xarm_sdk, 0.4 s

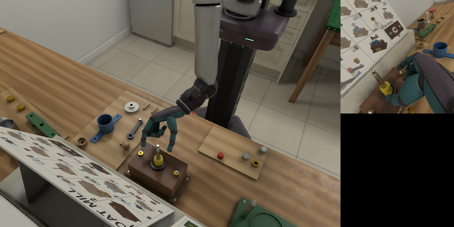R 664 5 127, 75 26 -61, 34 -94 1, 44, tips 15 7 125, 15 88 126, 6 43 74, -10 40 66, -22 39 60. Base. Camera 1005 242 730, -58 -33 -74, -52 85 3
arm.set_servo_cartesian([664.1, 5.1, 126.8, 178.6, -52.6, 20.9])
arm.set_gripper_position(388)
arm.move_thumb(15.1, 6.9, 124.7)
arm.move_index(15.1, 88.1, 125.9)
arm.move_middle(6.1, 43.4, 74.2)
arm.move_ring(-9.8, 40.2, 65.9)
arm.move_little(-21.7, 38.8, 59.9)
base.move(0.0, 0.0, 0.0)

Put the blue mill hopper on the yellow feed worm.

arm.set_servo_cartesian([635.5, -102.5, 117.8, 179.5, -52.3, 16.1])
arm.set_gripper_position(453)
arm.move_thumb(15.2, 1.5, 124.4)
arm.move_index(15.2, 92.1, 125.6)
arm.move_middle(6.6, 43.3, 74.1)
arm.move_ring(-9.9, 40.2, 66.0)
arm.move_little(-21.5, 38.8, 60.0)
base.move(0.1, 0.0, 0.0)
